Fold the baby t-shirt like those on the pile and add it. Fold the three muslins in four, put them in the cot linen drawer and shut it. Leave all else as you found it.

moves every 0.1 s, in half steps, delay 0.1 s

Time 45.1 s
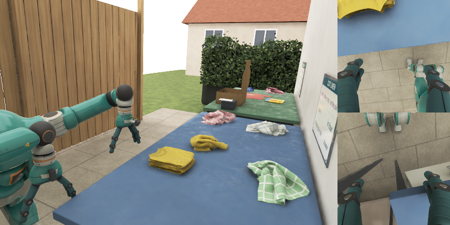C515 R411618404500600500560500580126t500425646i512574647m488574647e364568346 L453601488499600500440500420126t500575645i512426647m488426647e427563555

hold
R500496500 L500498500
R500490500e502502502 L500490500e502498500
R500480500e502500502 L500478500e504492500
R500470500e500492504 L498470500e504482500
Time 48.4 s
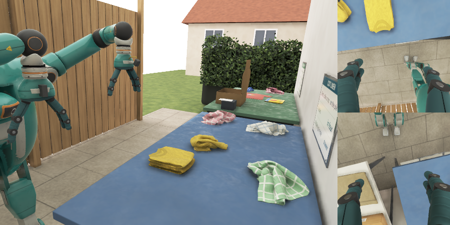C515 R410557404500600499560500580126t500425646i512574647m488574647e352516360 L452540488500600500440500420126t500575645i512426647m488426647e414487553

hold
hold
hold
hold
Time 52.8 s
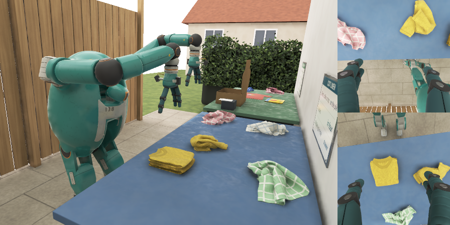C515 R504558500500600500551500586126t500425646i512574647m488574647e452518450 L537541588499600500449500414126t500575645i512426647m488426647e490485647

B508538505
B508538505
B508537505
B507536505
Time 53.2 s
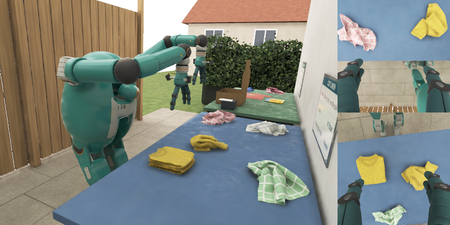C515 R515558512500600500549500587126t500425646i512574647m488574647e462518460 L546541601499600500451500413126t500575645i512426647m488426647e498485657

B507535505
B507534505
B507533505
B507531504
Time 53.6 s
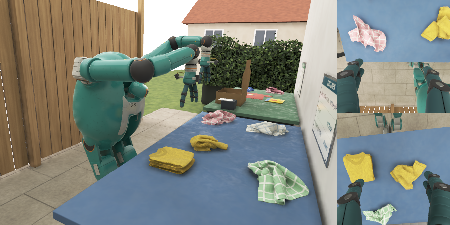C515 R526558525500600500548500588126t500425646i512574647m488574647e474518473 L556541615499600500452500412126t500575645i512426647m488426647e507485670

B506530504
B506529504
B506528504
B506527504
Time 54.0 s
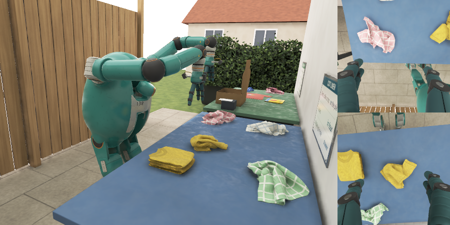C515 R535558537500600500547500588126t500425646i512574647m488574647e484518484 L564541627499600500453500412126t500575645i512426647m488426647e514485682

B505525503
B505524503
B505522503
B504520503
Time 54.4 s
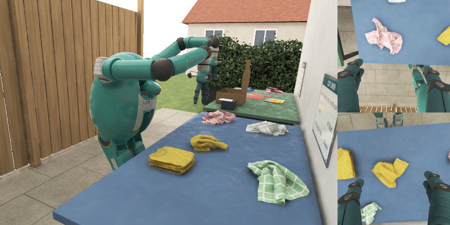C515 R543558547500600500546500589126t500425646i512574647m488574647e492518493 L571541637499600500454500411126t500575645i512426647m488426647e521485692

B504518503
B503517502
B503515502
B503513502
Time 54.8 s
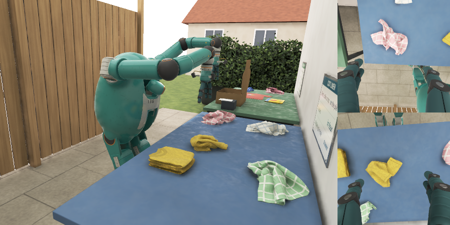C515 R549558554500600500545500589126t500425646i512574647m488574647e500518502 L576541645499600500455500411126t500575645i512426647m488426647e526485700

B503512502
B502510501
B501508501
B501506501
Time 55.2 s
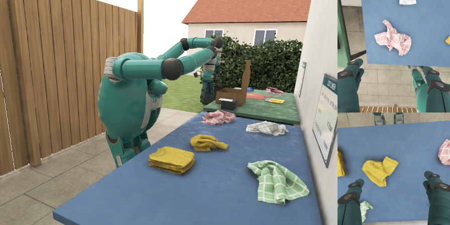C515 R552558558500600500545500589126t500425646i512574647m488574647e502518505 L579541648499600500455500411126t500575645i512426647m488426647e528485703

B501504501
hold
hold
hold
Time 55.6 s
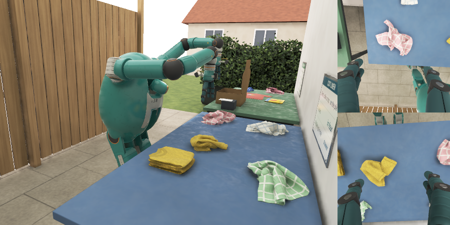C515 R553558559500600500545500589126t500425646i512574647m488574647e504518506 L580541650499600500455500411126t500575645i512426647m488426647e529485705

hold
hold
hold
E491504
E467514
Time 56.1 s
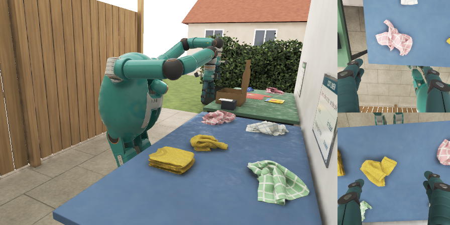C515 R553558559500600500545500589126t500425646i512574647m488574647e504518506 L579541650499600500455500411126t500575645i512426647m488426647e529485705

E435529
E407541
E395547
E403543
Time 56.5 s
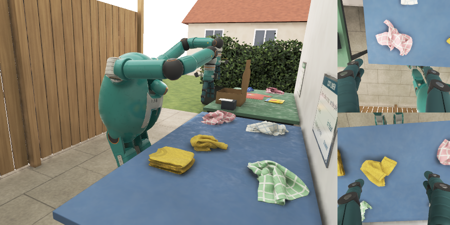C515 R553558559500600500545500589126t500425646i512574647m488574647e504518506 L579541650499600500455500411126t500575645i512426647m488426647e529485705

E431531
hold
hold
hold
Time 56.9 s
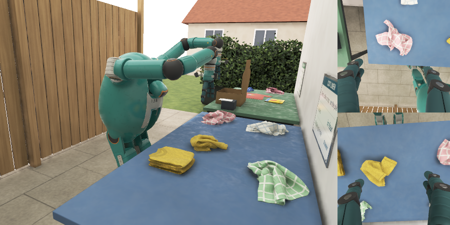C515 R553558559500600500545500589126t500425646i512574647m488574647e504518506 L579541650499600500455500411126t500575645i512426647m488426647e529485705

hold
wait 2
R499500498t500501500i500499500m500499500
R500502491500492500500t500509500i500491500m500491500
R499502480500484500500t500512500i500488500m500488500e490490485
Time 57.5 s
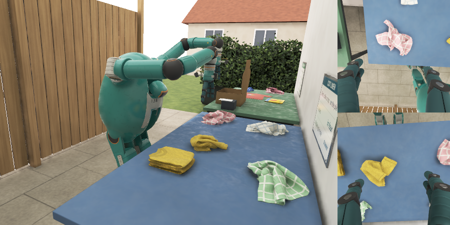C515 R553558559500600500545500589126t500425646i512573647m488573647e504518506 L579541650499600500455500411126t500575645i512426647m488426647e529485705

R497504468500476500500t500511500i500489500m500489500e482480473
R496504457500470500500t500508499i500490499m500490499e477476467
R496504453500466500500t500507500i500489500m500489500e475480468
R498504452500466500500t500506500i500489500m500489500e477488471
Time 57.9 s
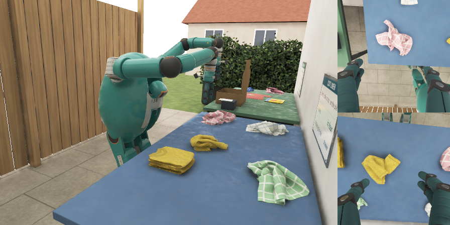C515 R552559553500600500529500596104t500439646i512560647m488560647e500514501 L579541650499600500455500411126t500575645i512426647m488426647e529485705

R497506454500466500500t500506500i500488500m500488500
R497508454500466500500t500507500i500489500m500489500
R499504453500466500500t500508500i500489500m500489500
R496504453500466500500t500508500i500488500m500488500
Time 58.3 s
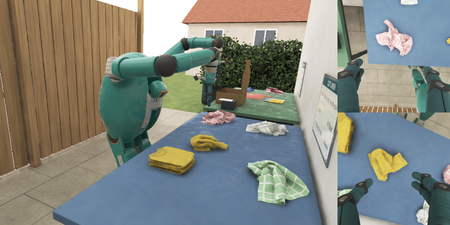C515 R552560542500600500503500600082t500446646i512546647m488546647e495514495 L579541650499600500455500411126t500575645i512426647m488426647e529485705

R496504453500466500500t500509500i500488500m500488500
R497504454500466500500t500509500i500495500m500495500
R497506454500466500500t500509500i500495500m500495500
R496506453499466498500t500511500
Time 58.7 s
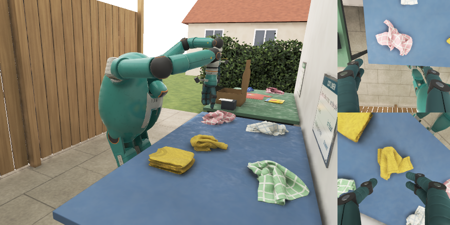C515 R551561531500600500474499596059t500458646i512533647m488533647e490516489 L579541650499600500455500411126t500575645i512426647m488426647e529485705

R496506453499466498500t500502499i500496499m500496499
R497506454498466501500t500510498i500490498m500490498
R499504453498466501500t500502500i500498500m500498500
R497504454500466500500t500511498i500494499m500494499
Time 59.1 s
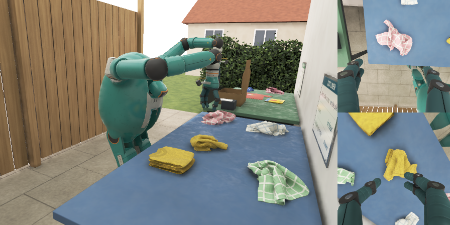C515 R550563520500600500450500586043t500467645i512527646m488527646e486517485 L579541650499600500455500411126t500575645i512426647m488426647e529485705

R497506454500466500500t500501501i500504501m500504501
R497506454500466500500
R496506453500466500500t500497501
R496506453500466500500e481496485
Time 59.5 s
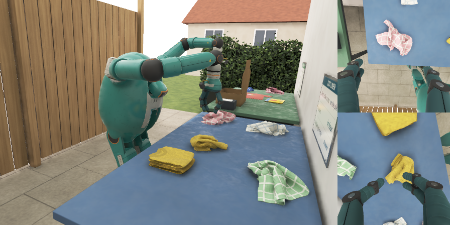C515 R550564510500600500429500570042t500469645i512529647m488529647e481518481 L579541650499600500455500411126t500575645i512426647m488426647e529485705

R497506454500466500500
R498504456499468498500i500501500m500501500
R497502463499474498500
R498504474500480500500
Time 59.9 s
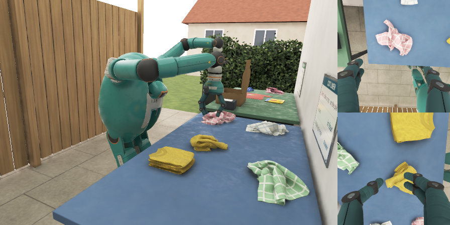C515 R549565500500600500414500551044t500469645i512530647m488530647e478518479 L579541650499600500455500411126t500575645i512426647m488426647e529485705

R500502487
hold
hold
hold
